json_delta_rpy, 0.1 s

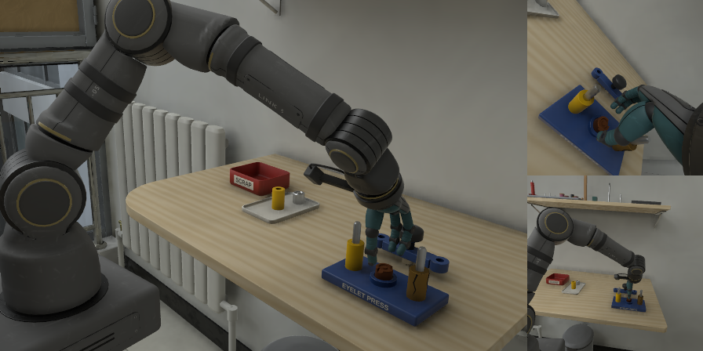R 395 -351 918, 0 0 -100, 99 -14 0, 45, tips 13 10 104, 18 68 105, 4 69 105. Base. Camera -236 -632 1255, 73 60 -32, 64 -77 2

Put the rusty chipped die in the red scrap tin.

{"arm": {"position": {"x": -0.2, "y": 0.0, "z": -3.1}, "grip": 0.55, "thumb": {"thumb_x": 0.0, "thumb_y": 1.4, "thumb_z": 0.0}, "index": {"index_x": 0.0, "index_y": -1.6, "index_z": 0.0}, "middle": {"middle_x": 0.0, "middle_y": -1.6, "middle_z": 0.0}}}
